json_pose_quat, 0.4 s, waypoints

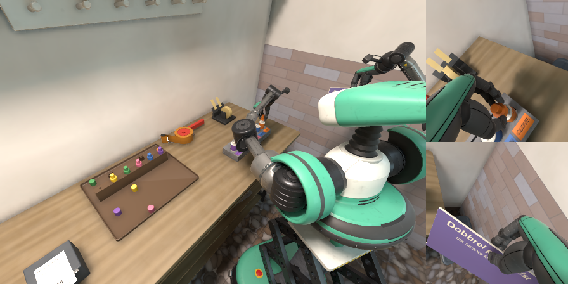R 395 -394 343, 0 0 -100, 94 -33 0, 0, tips 16 39 124, 24 53 126, 7 52 125, -10 43 56, -22 42 51. L 634 -87 114, -11 -14 -98, -99 -6 12, 19, tips 15 -30 124, 24 -63 125, 5 -64 125, -10 -43 56, -22 -42 50. Base. Camera -177 538 717, 72 -27 -63, -34 -94 2
{"right": {"position": [0.395, -0.394, 0.343], "rotation": [0.001, 0.817, 0.577, 0.000], "gripper": 0.000, "thumb": [0.016, 0.039, 0.124], "index": [0.024, 0.053, 0.126], "middle": [0.007, 0.052, 0.125], "ring": [-0.010, 0.043, 0.056], "little": [-0.022, 0.042, 0.051]}, "left": {"position": [0.634, -0.087, 0.114], "rotation": [0.090, 0.728, -0.680, 0.008], "gripper": 0.019, "thumb": [0.015, -0.030, 0.124], "index": [0.024, -0.063, 0.125], "middle": [0.005, -0.064, 0.125], "ring": [-0.010, -0.043, 0.056], "little": [-0.022, -0.042, 0.050]}, "base": [0.000, 0.000, 0.000]}

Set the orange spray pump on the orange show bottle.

{"right": {"thumb": [0.019, 0.057, 0.117], "index": [0.022, 0.043, 0.122], "middle": [0.005, 0.042, 0.120], "little": [-0.021, 0.042, 0.051]}, "left": {"position": [0.635, -0.085, 0.107], "gripper": 0.003, "thumb": [0.018, -0.052, 0.117], "index": [0.022, -0.052, 0.121], "middle": [0.006, -0.055, 0.121]}, "base": [0.000, 0.000, -0.001]}
